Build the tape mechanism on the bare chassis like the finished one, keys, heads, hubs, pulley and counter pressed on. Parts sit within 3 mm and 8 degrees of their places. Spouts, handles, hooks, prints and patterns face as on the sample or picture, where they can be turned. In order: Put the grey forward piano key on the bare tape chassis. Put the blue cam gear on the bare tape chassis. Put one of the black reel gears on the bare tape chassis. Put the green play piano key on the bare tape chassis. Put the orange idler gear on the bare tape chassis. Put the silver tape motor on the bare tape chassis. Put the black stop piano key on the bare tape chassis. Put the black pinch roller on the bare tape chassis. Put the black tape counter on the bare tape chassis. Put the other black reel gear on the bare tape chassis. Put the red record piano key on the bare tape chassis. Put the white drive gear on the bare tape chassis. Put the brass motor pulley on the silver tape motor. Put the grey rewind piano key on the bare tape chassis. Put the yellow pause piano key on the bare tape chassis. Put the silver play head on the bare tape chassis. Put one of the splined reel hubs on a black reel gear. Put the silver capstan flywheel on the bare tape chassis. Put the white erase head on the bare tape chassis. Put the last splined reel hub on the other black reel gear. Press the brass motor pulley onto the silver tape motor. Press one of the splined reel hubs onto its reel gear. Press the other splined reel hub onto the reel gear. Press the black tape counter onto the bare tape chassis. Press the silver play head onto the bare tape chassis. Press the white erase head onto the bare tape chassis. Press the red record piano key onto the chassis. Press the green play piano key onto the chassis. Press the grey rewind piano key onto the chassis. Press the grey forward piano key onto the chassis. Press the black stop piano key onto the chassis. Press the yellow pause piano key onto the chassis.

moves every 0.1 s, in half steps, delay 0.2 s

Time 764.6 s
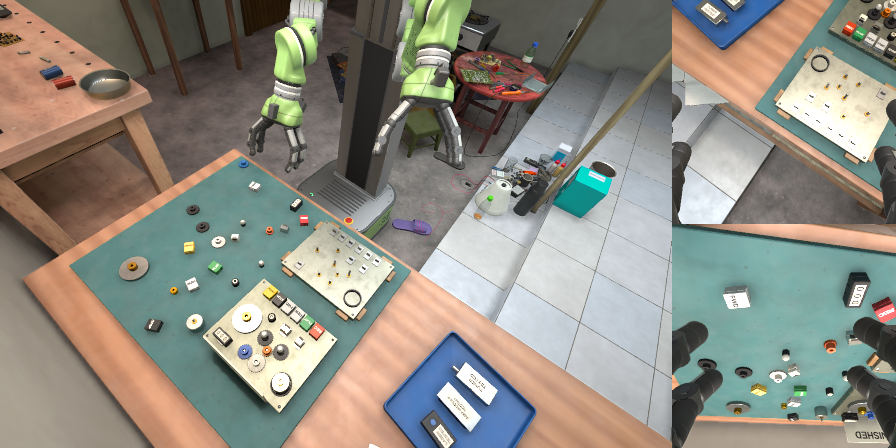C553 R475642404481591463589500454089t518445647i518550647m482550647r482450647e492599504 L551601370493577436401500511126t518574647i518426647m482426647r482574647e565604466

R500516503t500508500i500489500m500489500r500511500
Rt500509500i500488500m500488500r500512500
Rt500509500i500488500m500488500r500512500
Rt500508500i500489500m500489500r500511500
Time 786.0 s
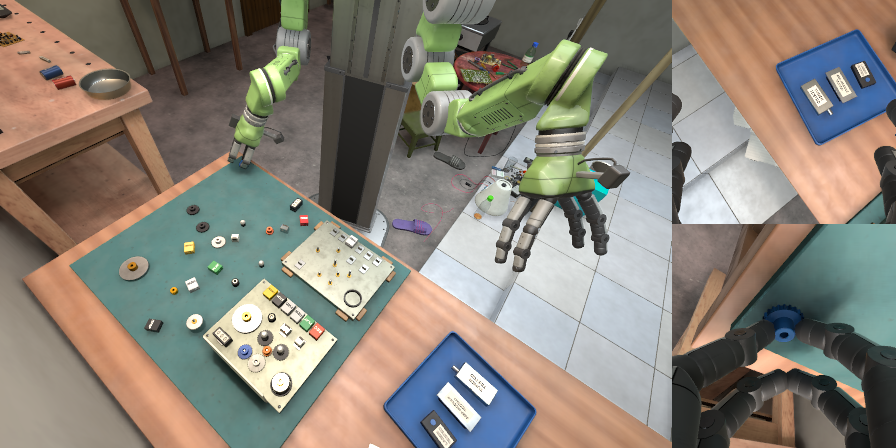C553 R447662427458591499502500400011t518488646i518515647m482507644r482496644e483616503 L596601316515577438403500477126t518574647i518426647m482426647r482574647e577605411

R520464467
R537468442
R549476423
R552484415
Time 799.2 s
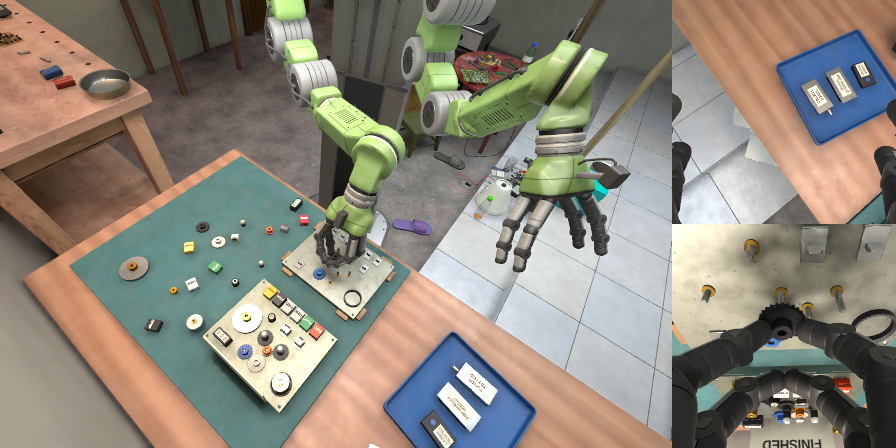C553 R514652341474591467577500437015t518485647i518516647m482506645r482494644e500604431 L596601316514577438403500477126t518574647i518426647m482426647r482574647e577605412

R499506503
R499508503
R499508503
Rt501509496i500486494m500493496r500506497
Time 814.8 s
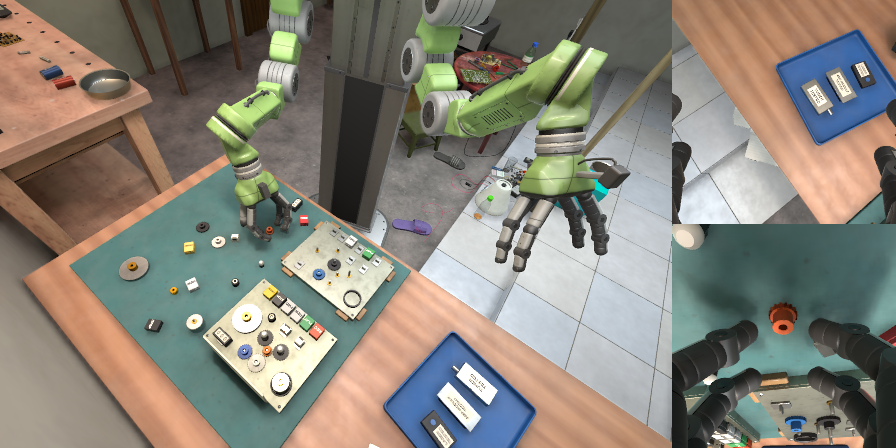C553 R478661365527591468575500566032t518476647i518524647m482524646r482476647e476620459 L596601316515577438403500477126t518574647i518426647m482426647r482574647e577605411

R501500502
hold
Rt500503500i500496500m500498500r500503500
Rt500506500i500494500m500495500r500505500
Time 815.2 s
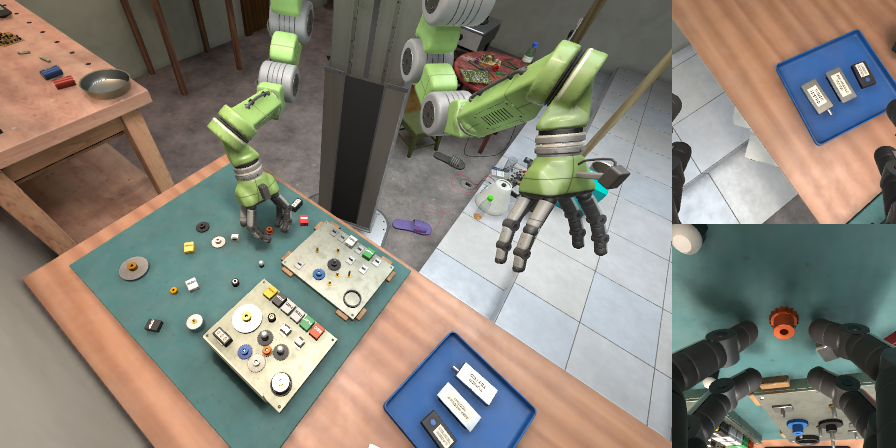C553 R478662365527591468576501565032t518476647i518524647m482524646r482476647e476620460 L596601316515577438403500477126t518574647i518426647m482426647r482574647e577605411

Ri500494500r500505500
Rt500506500i500494500m500495500r500505500
Rt500505500i500494500m500495500r500505500
Rt500505500i500494500m500495500r500505500
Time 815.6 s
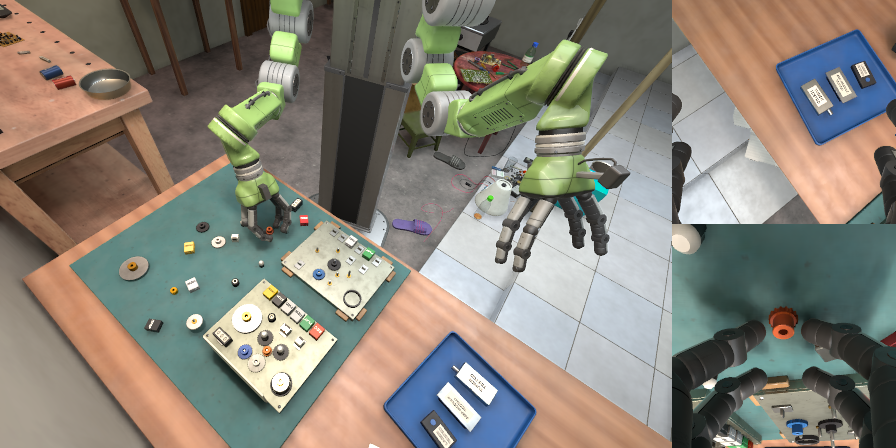C553 R478662365527591468576501565019t518482647i518518647m482519646r482481647e476620460 L596601316515577438403500477126t518574647i518426647m482426647r482574647e577605411

Rt500505500i500494500m500495500r500505500
Rt500505500i500495500m500495500r500505500
Rt500500499i500499499m500495500r500505500
Rt500503499i500495498m500498499r500502499
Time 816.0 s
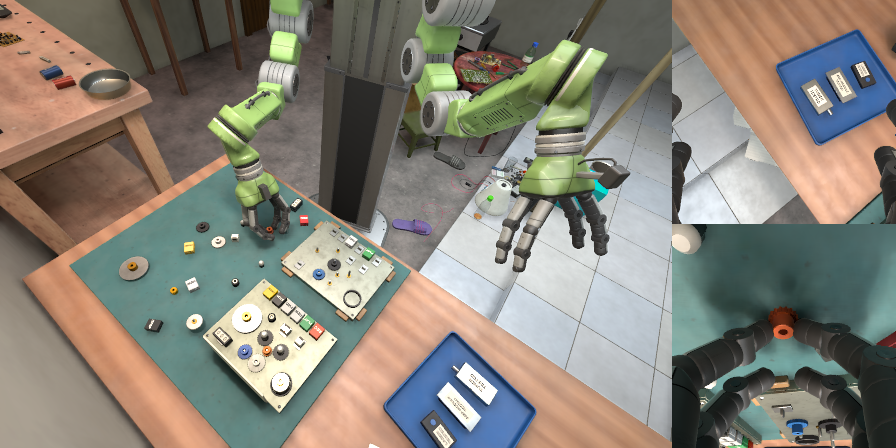C553 R478662365527591468576501565010t518487647i518513648m482513647r482487647e476620460 L596601316515577438403500477126t518574647i518426647m482426647r482574647e577605411

Rt500507497i500489495m500495497r500506497
Rt500510496i500485494m500491495r500509495
R501496502
R503484501499500498500m500495498r500505498
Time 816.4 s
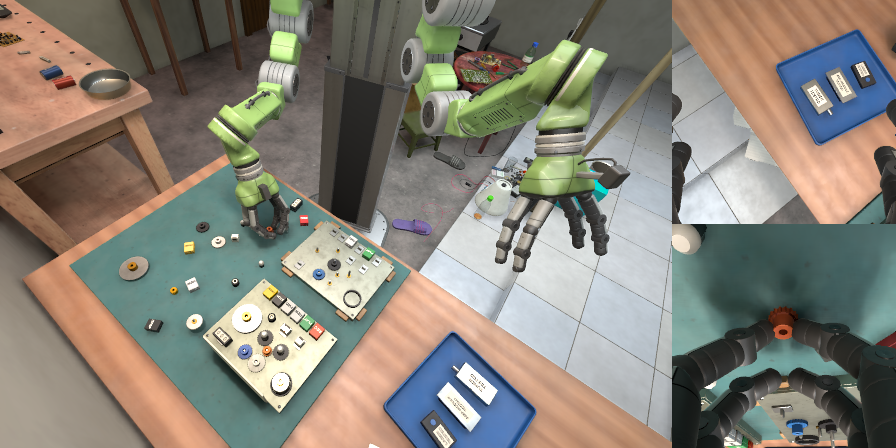C553 R478662365527591468576501565008t518488647i518512647m482508644r482493644e476620460 L596601316515577438403500477126t518574647i518426647m482426647r482574647e577605411

R511470494499502498500
R530462478502506499500
R555462459500508500500
R573472448500508500500
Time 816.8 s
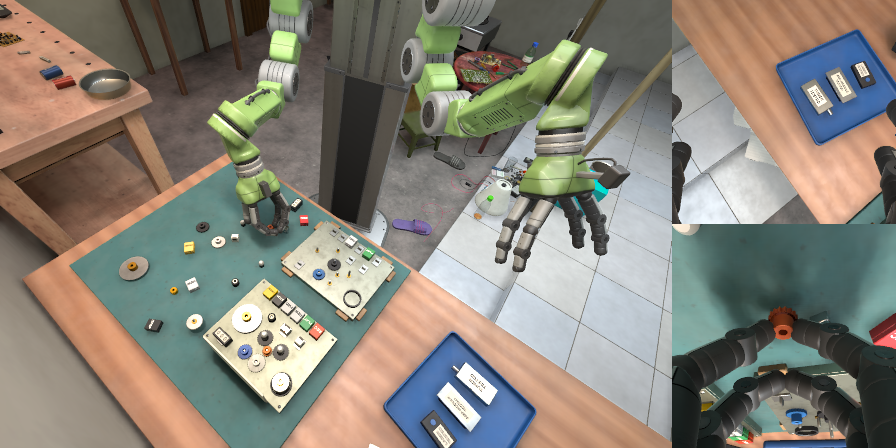C553 R481657363527591468577500564008t518488647i518512647m482507644r482494644e476619457 L596601316515577438403500477126t518574647i518426647m482426647r482574647e577605411

R580478444500508500500
R583484440500510500500
R583488440499510498500
R583490440497510499500
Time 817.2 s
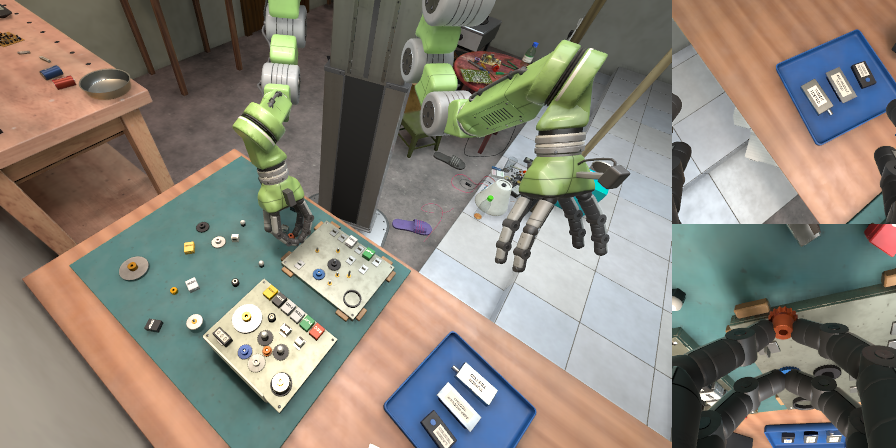C553 R497653351525591467581500559008t518488647i518512647m482507644r482494644e480615447 L596601316515577438403500477126t518574647i518426647m482426647r482574647e577605411

R581490441497508499500
R576492445498508501500
R568498452500508500500
R544508469499506498500
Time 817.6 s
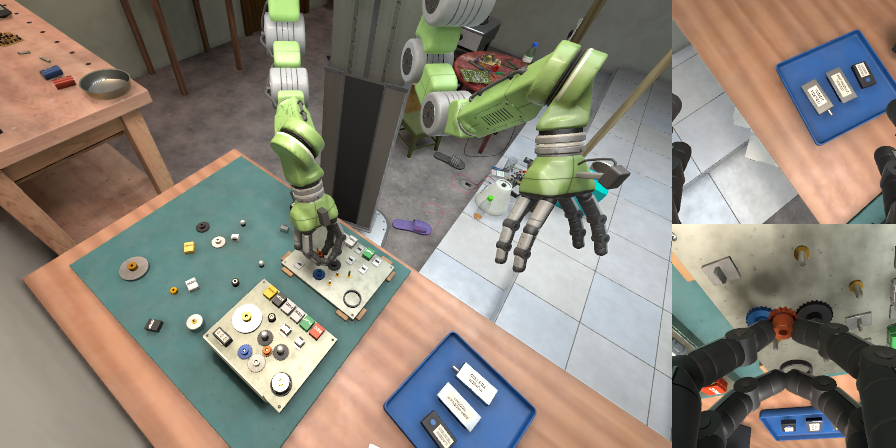C553 R513651339523591465584500554008t518488647i518512647m482507644r482494644e486611435 L596601316515577438403500477126t518574647i518426647m482426647r482574647e577605412

R521516486
R503514497
R499506503498500501500
hold
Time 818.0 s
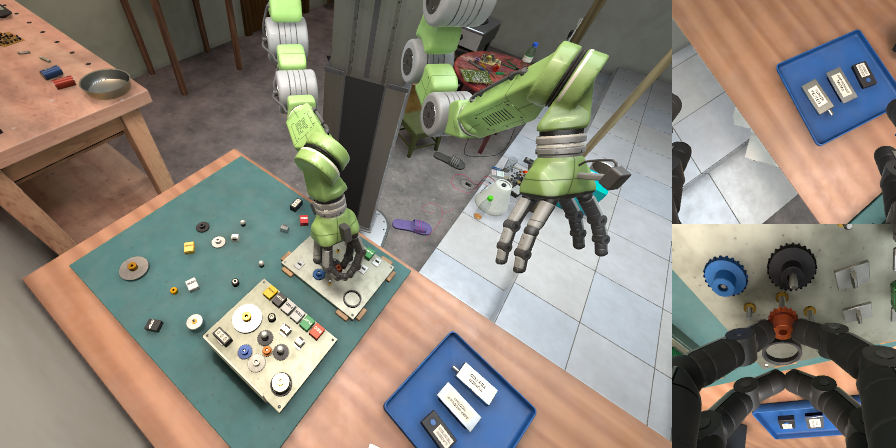C553 R520654334522591465586499552008t518488647i518512647m482507644r482494644e489609431 L596601316515577438403500477126t518574647i518426647m482426647r482574647e577605412

hold
R497500503
R497504503
R497506503
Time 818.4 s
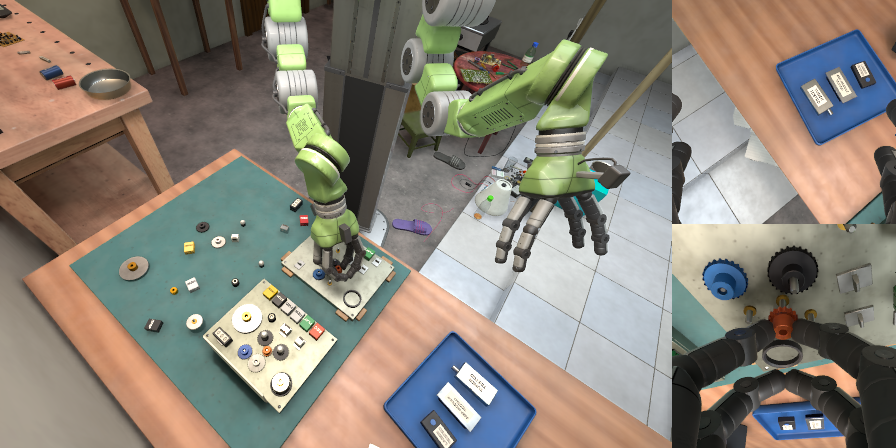C553 R520654334522591464586500552008t518488647i518512647m482507644r482494644e489610431 L596601316514577438403500477126t518574647i518426647m482426647r482574647e577605412

R499506503
R499508503
R499510503
R499510503
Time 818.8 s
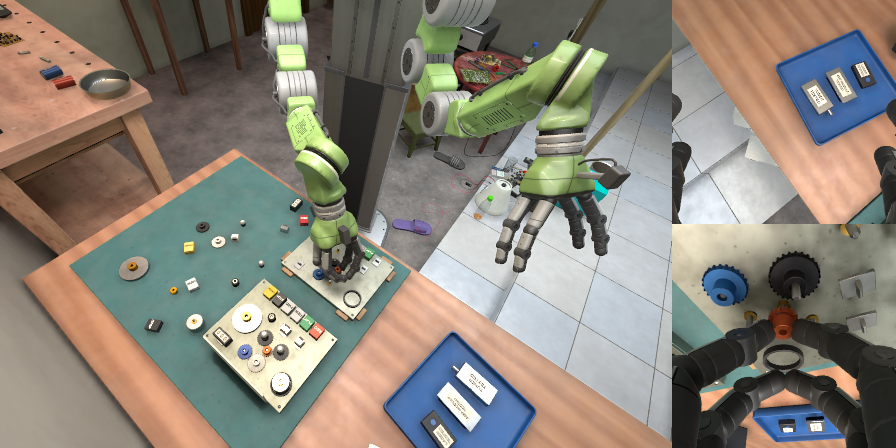C553 R519656334522591464586500552008t518488647i518512647m482507644r482494644e489610431 L596601316515577438403500477126t518574647i518426647m482426647r482574647e577605412

R499508503
R499506503
R499504503
hold
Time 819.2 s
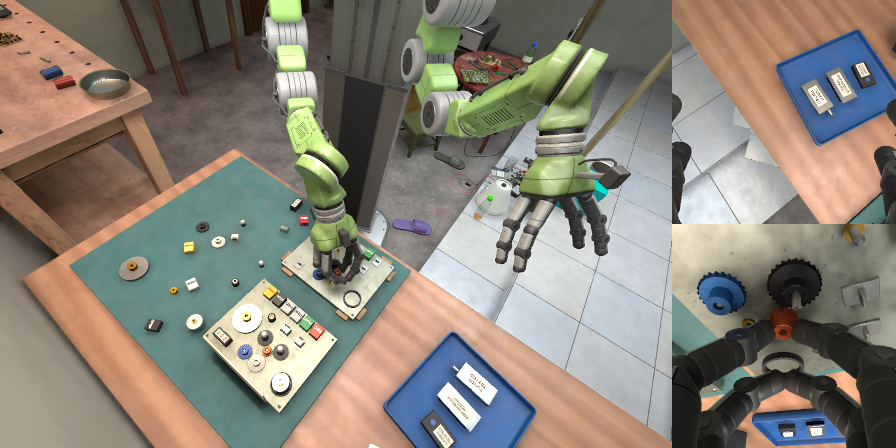C553 R520658334522591464586500552008t518488647i518512647m482507644r482494644e489611432 L596601316514577438403500477126t518574647i518426647m482426647r482574647e577605412

hold
hold
Rt500505498i500493498m500498499r500502499
Rt500501500i500499500m500499500r500501500
Rt500499500i500501500m500501500r500499500
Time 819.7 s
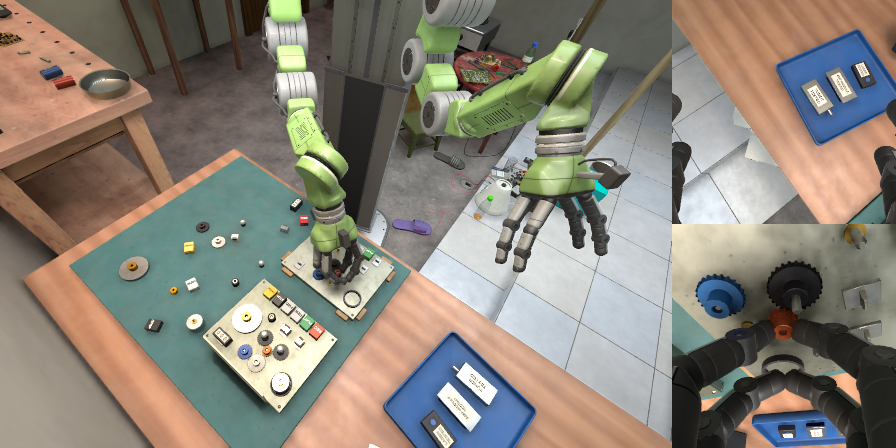C553 R520658334522591464586500552008t518488647i518512647m482507644r482494644e489611432 L596601316514577438403500477126t518574647i518426647m482426647r482574647e577605412

Rt500498500i500501500m500502500r500498500
Rt500498500i500502500m500503500r500497500
Rt500497500i500502499m500503500r500497500
Rt500496499i500504499m500506501r500494501
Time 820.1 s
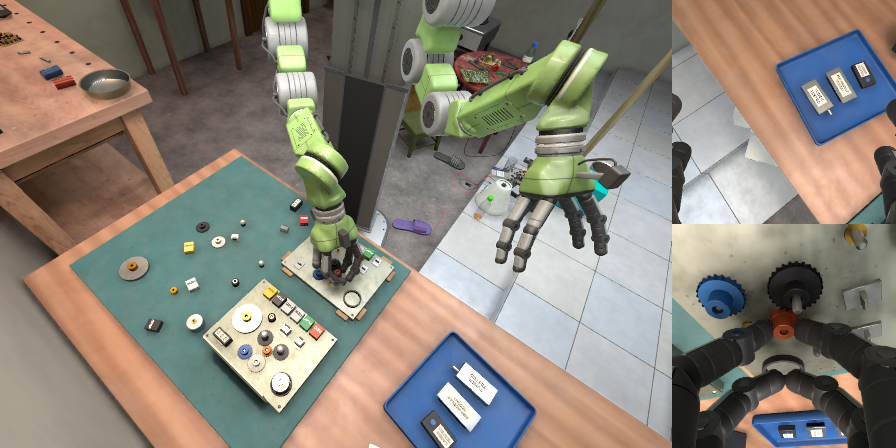C553 R520658334522591464586500552013t518486647i518514648m482509644r482492644e489611432 L596601316514577438403500477126t518574647i518426647m482426647r482574647e577605412

Rt500497500m500506502r500493502
Rt500498500m500506502r500493502
Rm500504502
R497490503m500503501r500497501
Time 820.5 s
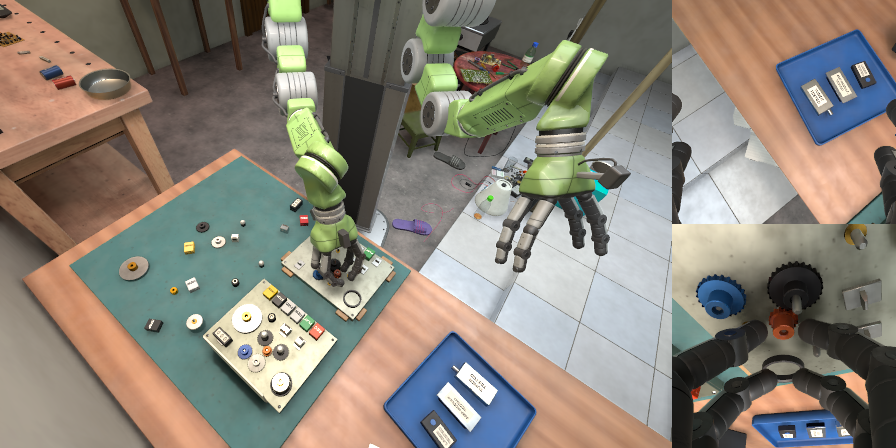C553 R520658334522591464586500552020t518482647i518518647m482515645r482485646e489611432 L596601316514577438403500477126t518574647i518426647m482426647r482574647e577605412

R494478502
R474472492497500499500
R444480480497500497500
R417488470495500498500
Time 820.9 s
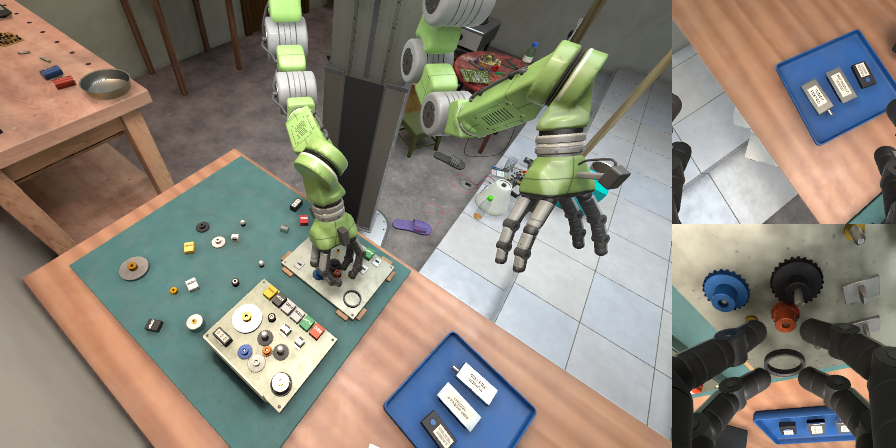C553 R518655333522590463586500552021t518482647i518518647m482518646r482482646e489610431 L596601316514577438403500477126t518574647i518426647m482426647r482574647e577605412

R405494466495500498500
R400494464495500498500
R400494464495500498500
R400492464495502498500
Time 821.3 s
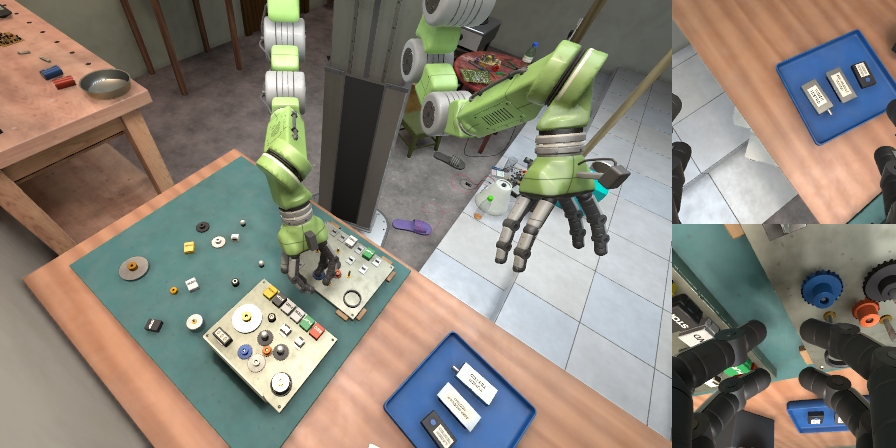C553 R500653326524589461586500552021t518482647i518518647m482518646r482482646e481609427 L596601316514577438403500477126t518574647i518426647m482426647r482574647e577605412

R400492464495502498500
R400492464495500498500
R400494464495500498500
R400492464493500498500
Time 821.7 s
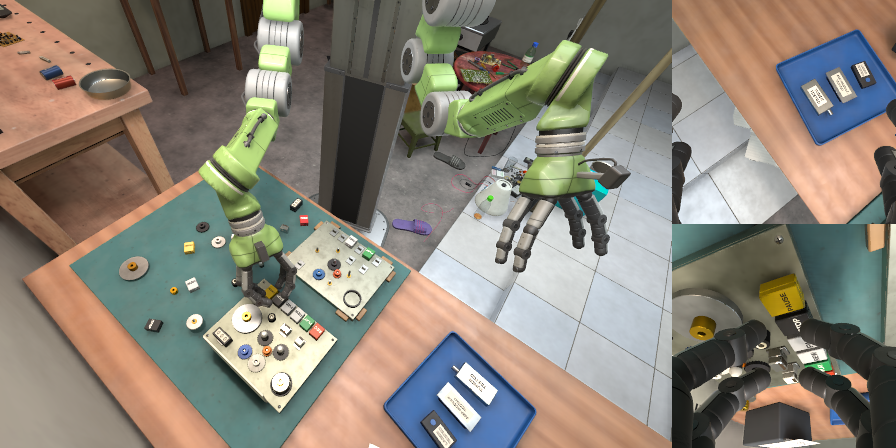C553 R479652318526587458586500552021t518482647i518518647m482518646r482482646e472605421 L596601316514577438403500477126t518574647i518426647m482426647r482574647e577605412

R400492464493502498500
R403492467495502498500
R407494467495500498500
R425498474495500498500
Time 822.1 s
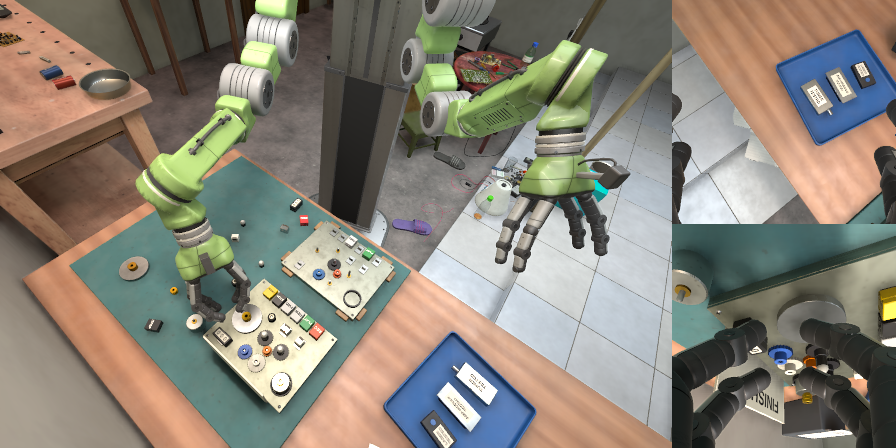C553 R459651310527585455586499551021t518482647i518518647m482518646r482482647e462598413 L596601316514577438403500477126t518574647i518426647m482426647r482574647e577605412

R452506485
R479510495
hold
hold
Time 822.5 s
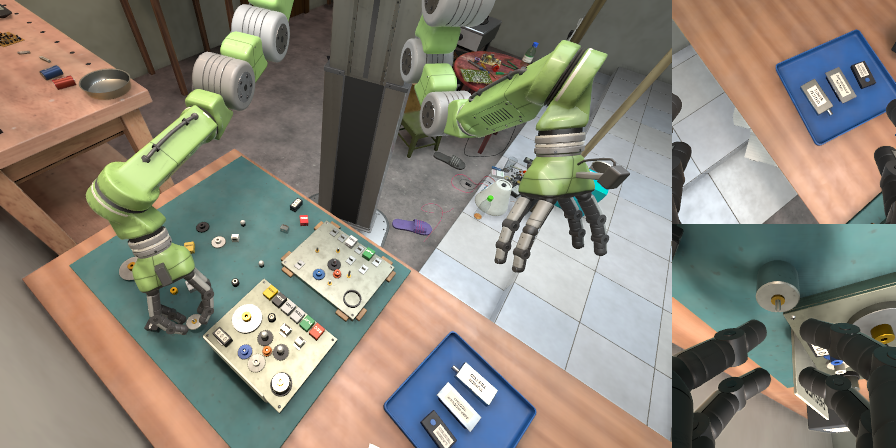C553 R447652306529584454586499552021t518482647i518518647m482518646r482482647e455592408 L596601316515577438403500477126t518574647i518426647m482426647r482574647e577605412

hold
hold
hold
hold
hold
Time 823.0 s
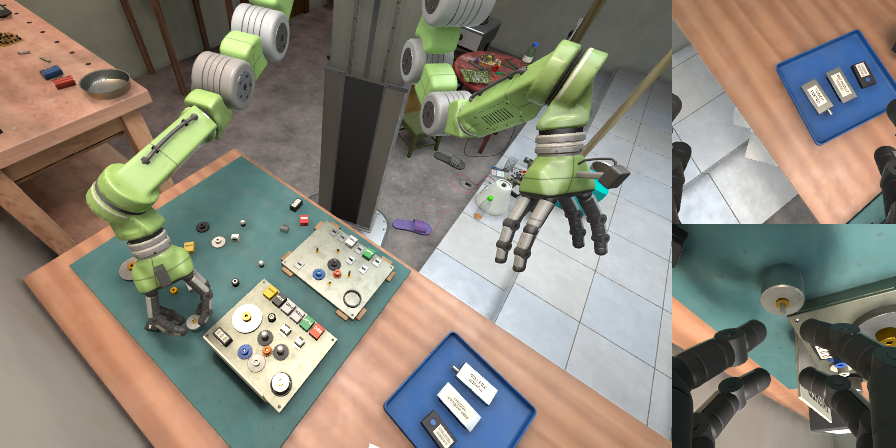C553 R448652305528584453586500551021t518482647i518518647m482518646r482482647e455592408 L596601316515577438403500477126t518574647i518426647m482426647r482574647e577605412

hold
R502502506t500495500i500505500m500506500r500494500
R502508506t500490500i500510500m500511500r500489500
R501512504
R499510503
R499512503
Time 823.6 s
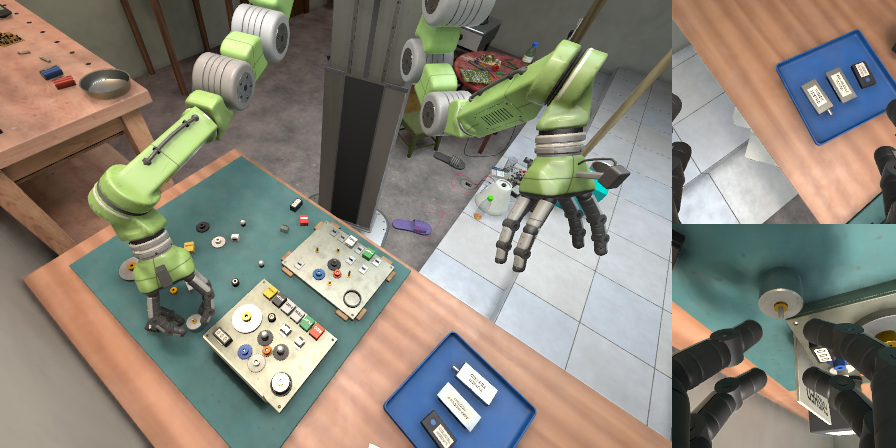C553 R448654306528584453586500552034t518475647i518524647m482525647r482476647e455593408 L596601316515577438403500477126t518574647i518426647m482426647r482574647e577605412

R499514503
R501514504
R501512502
R501512504
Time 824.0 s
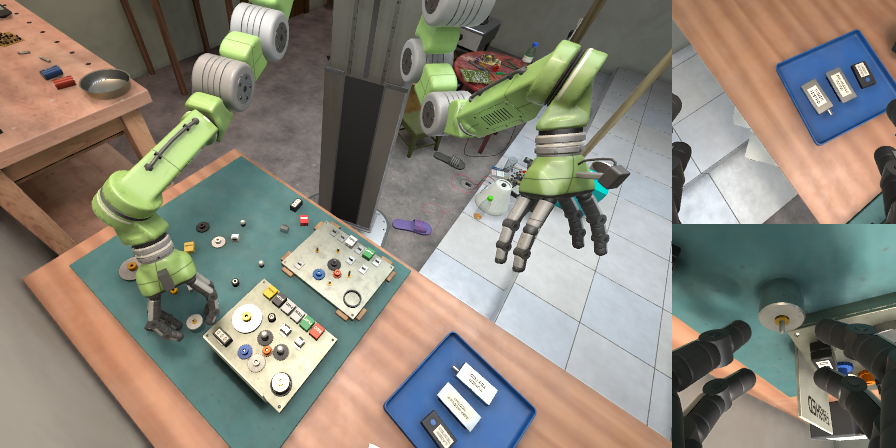C553 R448657306528584453586500552040t518472647i518528647m482529647r482471647e455593407 L596601316515577438403500477126t518574647i518426647m482426647r482574647e577605412

R499508503
R499506504
R499504504
hold
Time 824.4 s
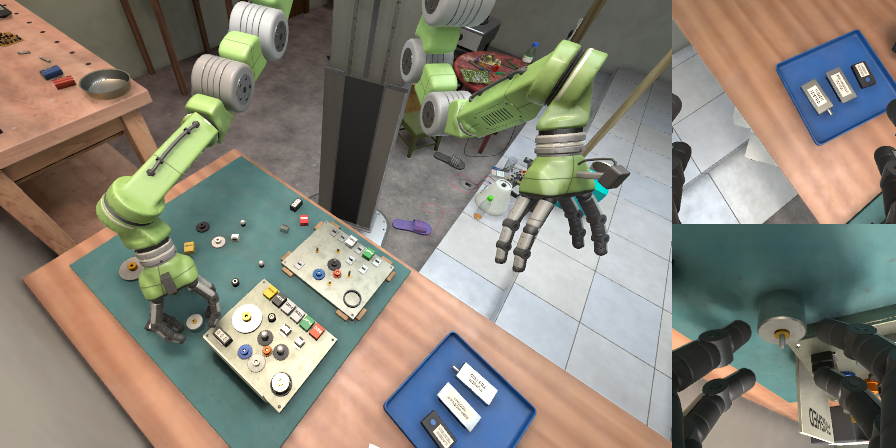C553 R448659305528584453586500552040t518472647i518528647m482529647r482471647e455593407 L596601316515577438403500477126t518574647i518426647m482426647r482574647e577605412

hold
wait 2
Rt500503500i500497500m500497500r500503500
Rt500509500i500492500m500492500r500508500
Rt500503500i500498500m500497500r500502500
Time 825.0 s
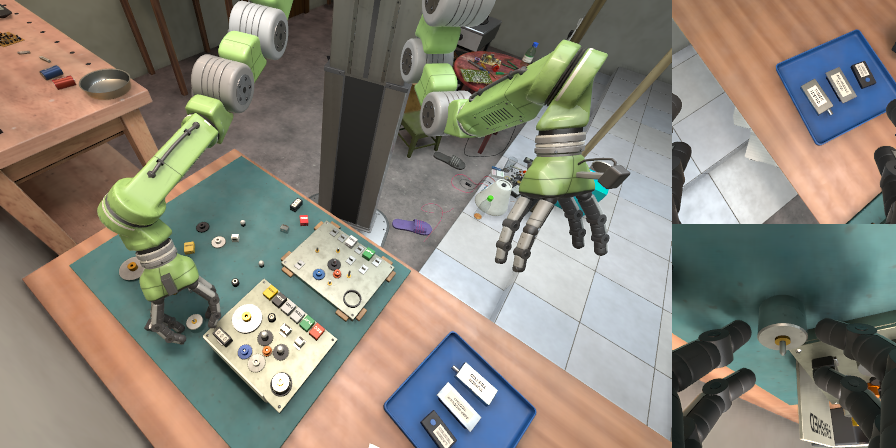C553 R448660306528584453586500551040t518472647i518528647m482528647r482472647e455593407 L596601316515577438403500477126t518574647i518426647m482426647r482574647e577605412

Rt500507498i500490498m500490498r500510498
Rt500514495i500479493m500480493r500521493
Rt500522491i500469486m500470487r500531487
Rt500522491i500470486
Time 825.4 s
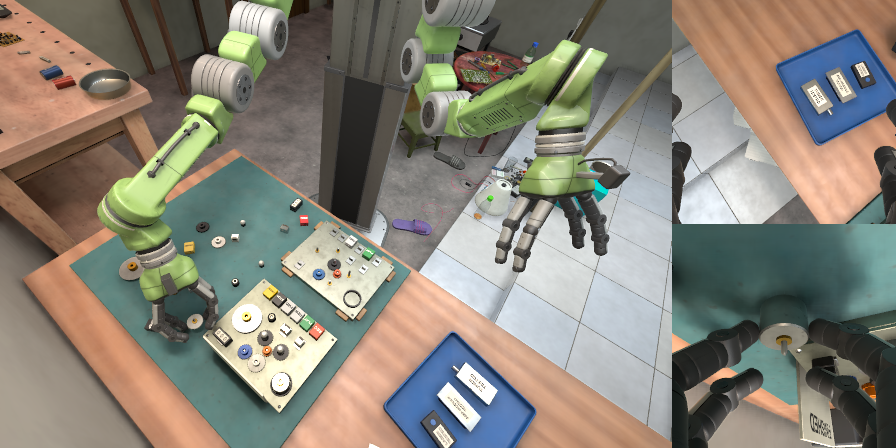C553 R448660306528584453586500551027t518479646i518521646m482516644r482484645e455593407 L596601316515577438403500477126t518574647i518426647m482426647r482574647e577605412

R501482504499500503500t500523490i500468485m500485493r500514493
R506466504t500523491i500469486
R531452508m500487494
R556450514
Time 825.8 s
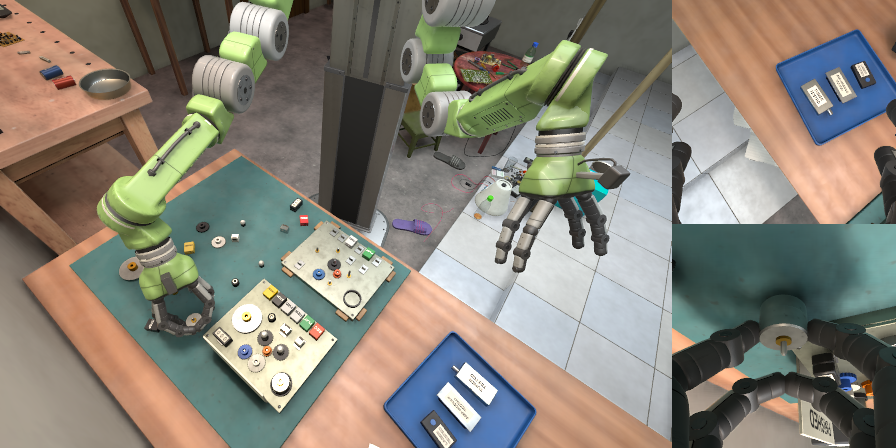C553 R448657305527584453586501551025t518480646i518521646m482505641r482495641e456594408 L596601316515577438403500477126t518574647i518426647m482426647r482574647e577605412

R581460518
R595474521
R601486521
R603492520
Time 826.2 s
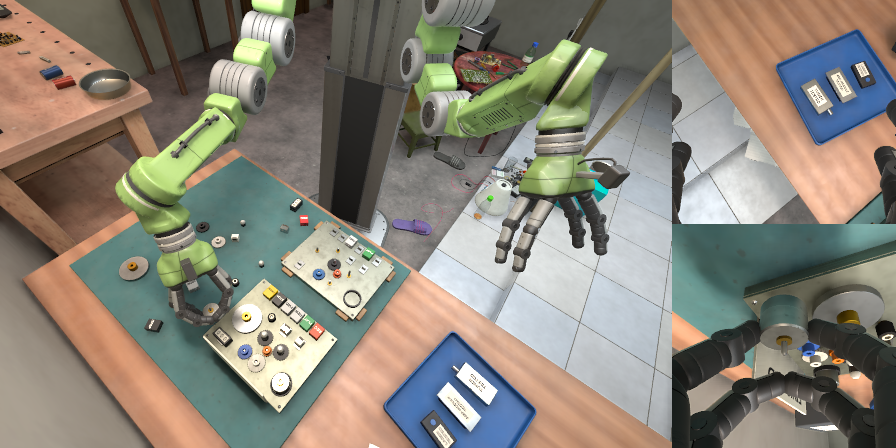C553 R463649308527584453586501551025t518480646i518521646m482505641r482495641e464599413 L596601316515577438403500477126t518574647i518426647m482426647r482574647e577605412

R603498520
R601500521
R601502521
R601502521
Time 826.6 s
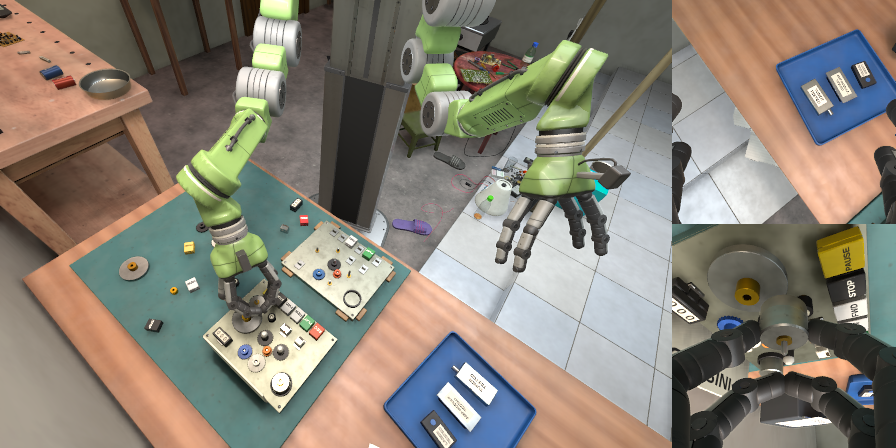C553 R484649312527584453586501551025t518480646i518521646m482505641r482495641e474604418 L596601316515577438403500477126t518574647i518426647m482426647r482574647e577605412

R601502521
R601502521
R601502521499500498500
R599504522
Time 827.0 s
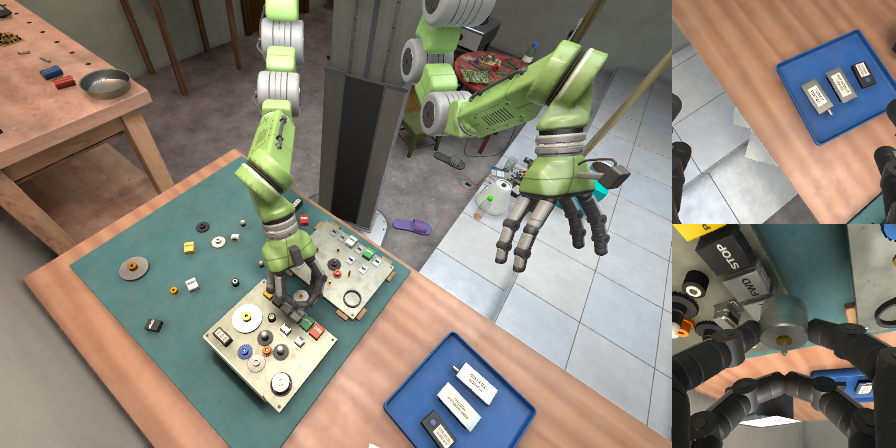C553 R505649316527584453586501551025t518480646i518521646m482505641r482495641e483606422 L596601316515577438403500477126t518574647i518426647m482426647r482574647e577605412

R592508520
R581512518
R552518513
R522520507
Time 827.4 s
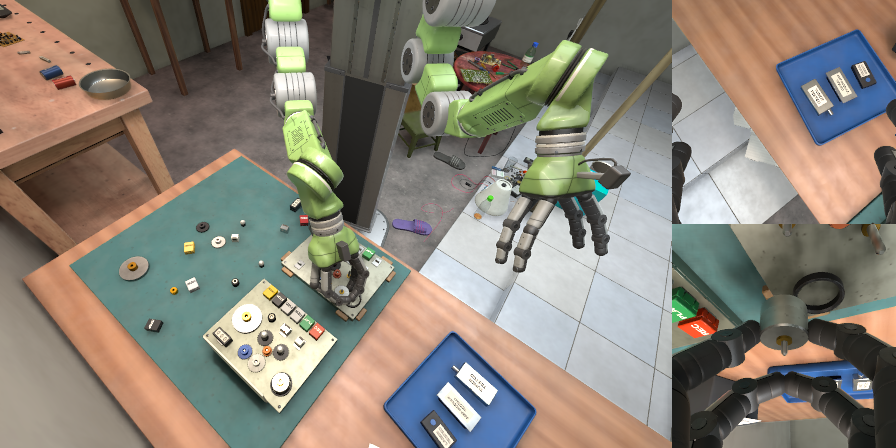C553 R525651319527584453586501551025t518480646i518521646m482505641r482495641e491607424 L596601316515577438403500477126t518574647i518426647m482426647r482574647e577605412

R506514504
hold
hold
hold
